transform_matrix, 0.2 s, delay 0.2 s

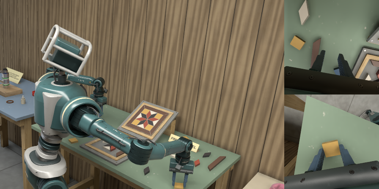R 463 -436 21, 0 0 -100, -80 60 0, 42. L 378 340 97, 0 0 -100, 35 -94 0, 36. Base. Camera -456 -1486 923, 51 80 -32, 86 -51 8
right matrix: -0.598 -0.801 -0.004 0.463 -0.801 0.598 0.000 -0.436 0.003 0.003 -1.000 0.021; gripper: 0.042
left matrix: 0.938 0.347 0.000 0.378 0.347 -0.938 -0.002 0.340 -0.001 0.001 -1.000 0.097; gripper: 0.036
base: 0.000 0.000 0.000

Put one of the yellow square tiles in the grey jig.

right matrix: -0.598 -0.801 -0.003 0.462 -0.801 0.598 -0.002 -0.435 0.003 0.002 -1.000 0.033; gripper: 0.039
left matrix: 0.938 0.347 0.000 0.378 0.347 -0.938 -0.001 0.340 0.000 0.001 -1.000 0.097
